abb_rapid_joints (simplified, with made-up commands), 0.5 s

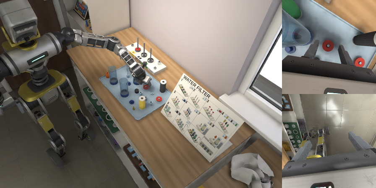R joints -12 112 32 132 -61 89 -129, 288 -283 298, 0 0 -100, 0 -100 0, 110. L joints 44 57 -49 81 -138 97 112, 450 495 61, -5 45 -89, 99 12 0, 58. Torso joints 453. Base. Camera 1129 -305 1111, -45 50 -74, 74 67 0
T_ROB_R: MoveAbsJ [-11.8,111.9,32.3,132.3,-61.3,89.1,-129.4], v10, fine, tool0;
T_ROB_R: g_MoveTo 110.0;
T_ROB_L: MoveAbsJ [44.1,57.2,-48.8,81.5,-137.7,97.4,112.2], v10, fine, tool0;
T_ROB_L: g_MoveTo 58.4;
Set_torso [453.0];
Set_base [0.0,0.0,0.0];

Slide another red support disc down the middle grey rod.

T_ROB_L: MoveAbsJ [42.4,55.6,-49.7,78.8,-138.9,94.2,112.7], v60, fine, tool0;
Set_base [-0.1,0.0,0.0];
